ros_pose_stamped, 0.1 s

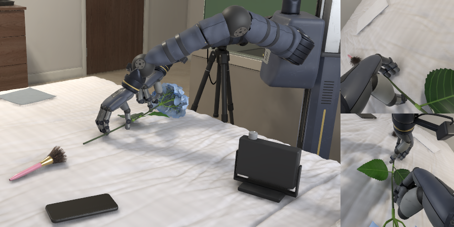R 562 304 43, -9 23 -97, 74 67 9, 0, tips 21 44 80, 17 47 124, 6 43 74, -10 40 66, -23 39 60. L 666 447 20, -9 -3 -100, -93 -34 10, 57, tips 12 -8 124, 21 -80 125, 4 -80 125, -12 -79 122, -28 -78 109. Camera 475 1864 547, 1 -95 -31, -100 -3 5
right_pose: {position: {x: 0.5624, y: 0.3044, z: 0.0430}, orientation: {x: -0.398, y: -0.909, z: -0.089, w: 0.089}}
right_gripper: {position: 0.0000}
right_thumb: {thumb_x: 0.0211, thumb_y: 0.0442, thumb_z: 0.0803}
right_index: {index_x: 0.0174, index_y: 0.0471, index_z: 0.1242}
right_middle: {middle_x: 0.0059, middle_y: 0.0434, middle_z: 0.0740}
right_ring: {ring_x: -0.0098, ring_y: 0.0401, ring_z: 0.0664}
right_little: {little_x: -0.0225, little_y: 0.0389, little_z: 0.0595}
left_pose: {position: {x: 0.6661, y: 0.4473, z: 0.0196}, orientation: {x: 0.819, y: -0.572, z: -0.030, w: 0.039}}
left_gripper: {position: 0.0567}
left_thumb: {thumb_x: 0.0122, thumb_y: -0.0081, thumb_z: 0.1240}
left_index: {index_x: 0.0210, index_y: -0.0797, index_z: 0.1251}
left_middle: {middle_x: 0.0041, middle_y: -0.0800, middle_z: 0.1254}
left_ring: {ring_x: -0.0117, ring_y: -0.0785, ring_z: 0.1221}
left_little: {little_x: -0.0276, little_y: -0.0777, little_z: 0.1091}

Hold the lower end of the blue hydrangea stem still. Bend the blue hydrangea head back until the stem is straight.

right_pose: {position: {x: 0.5603, y: 0.3052, z: 0.0428}, orientation: {x: -0.406, y: -0.904, z: -0.092, w: 0.103}}
right_thumb: {thumb_x: 0.0219, thumb_y: 0.0445, thumb_z: 0.0801}
right_index: {index_x: 0.0172, index_y: 0.0484, index_z: 0.1243}
right_middle: {middle_x: 0.0060, middle_y: 0.0436, middle_z: 0.0744}
right_ring: {ring_x: -0.0098, ring_y: 0.0401, ring_z: 0.0663}
right_little: {little_x: -0.0223, little_y: 0.0386, little_z: 0.0594}
left_pose: {position: {x: 0.6662, y: 0.4475, z: 0.0196}, orientation: {x: 0.821, y: -0.569, z: -0.031, w: 0.039}}
left_gripper: {position: 0.0421}
left_thumb: {thumb_x: 0.0152, thumb_y: -0.0132, thumb_z: 0.1242}
left_index: {index_x: 0.0210, index_y: -0.0795, index_z: 0.1251}
left_middle: {middle_x: 0.0041, middle_y: -0.0796, middle_z: 0.1254}
left_ring: {ring_x: -0.0121, ring_y: -0.0751, ring_z: 0.1218}
left_little: {little_x: -0.0275, little_y: -0.0782, little_z: 0.1091}
